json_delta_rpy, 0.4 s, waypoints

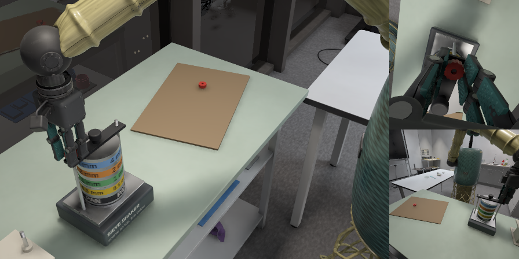R 756 268 253, 0 0 -100, 98 -19 0, 25. Base. Camera 274 795 860, 28 -72 -64, -93 -37 1

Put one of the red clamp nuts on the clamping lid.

{"arm": {"position": {"x": 1.8, "y": -1.9, "z": -1.2}, "rotation": {"roll": -0.4, "pitch": -0.1, "yaw": -6.1}, "grip": 0.18}, "base": {"forward": 0.1, "left": 0.0, "turn_left": 0.0}}
